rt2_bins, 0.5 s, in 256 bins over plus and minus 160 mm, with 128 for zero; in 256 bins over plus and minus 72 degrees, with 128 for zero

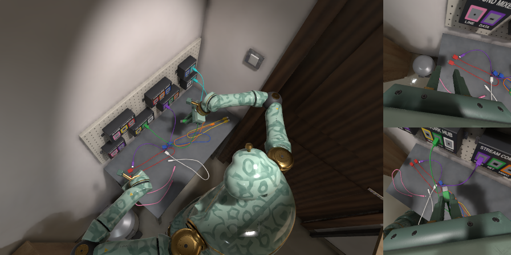R 493 -142 1061, 29 40 -87, 81 -59 0, 14. L 425 257 992, 49 8 -87, 17 -99 1, 30. Base. Camera 103 288 2103, 29 -36 -89, -63 -77 11

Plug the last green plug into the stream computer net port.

0 196 97 116 130 128 68 254 128 128 128 128 128 128 186 128 128 128
